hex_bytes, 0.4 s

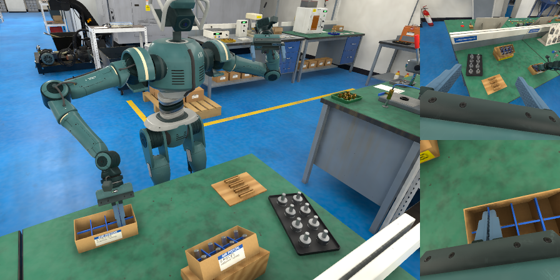R -261 677 600, 25 82 -51, -90 0 -44, 2. L 249 239 1082, 0 48 -88, -100 4 2, 110. Base. Camera 726, 2 51 86, 100 -4 0

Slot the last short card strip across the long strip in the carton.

7D17FE8497F2800818FFF800800800800800800000800800800
